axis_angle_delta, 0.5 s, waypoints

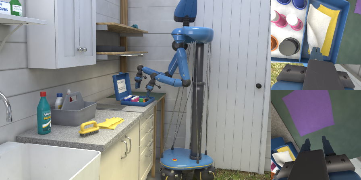R 554 -90 112, 15 -3 -99, -21 -98 0, 43. L 378 175 63, 32 -15 -94, -5 -99 14, 2. Base. Camera -272 3079 538, 26 -96 -14, -97 -26 1

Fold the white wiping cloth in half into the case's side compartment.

right position: 0.0 0.0 0.0
left position: -0.4 1.4 -2.2; rotation: -0.99 -0.05 0.10 1.1; gripper: 0.0
base: 0.0 0.0 0.0
